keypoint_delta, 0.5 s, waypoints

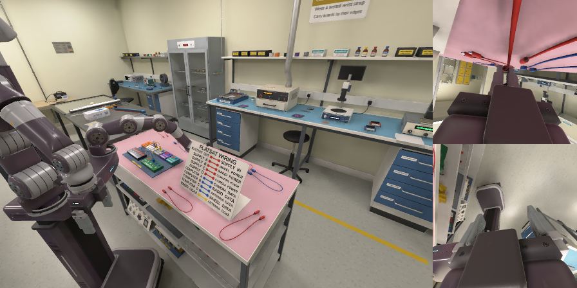R -401 476 410, 0 100 0, -1 0 -100, 94. L -20 729 1062, 81 58 -10, 11 3 99, 12. Base. Camera 773, -2 47 88, 100 3 0

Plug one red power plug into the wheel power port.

R500500499500500501500500501 L452415517484519496501504524 B500500500
